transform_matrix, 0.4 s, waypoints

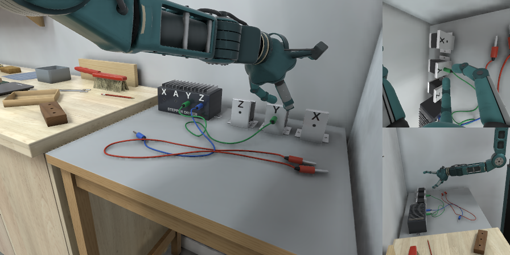R 489 -183 123, 60 -29 -74, -60 44 -66, 90, tips 0 -116 131, 19 11 152, -19 11 153. Base. Camera -91 -218 271, 84 38 -39, 42 -91 1
matrix: -0.522 -0.604 0.602 0.489 -0.848 0.442 -0.292 -0.183 -0.090 -0.663 -0.743 0.123; gripper: 0.090; thumb: 0.000 -0.116 0.131; index: 0.019 0.011 0.152; middle: -0.019 0.011 0.153
base: 0.000 0.000 0.000

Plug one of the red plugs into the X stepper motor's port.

matrix: -0.853 -0.354 0.383 0.451 -0.500 0.764 -0.407 -0.198 -0.148 -0.539 -0.829 0.081; index: 0.019 0.011 0.153
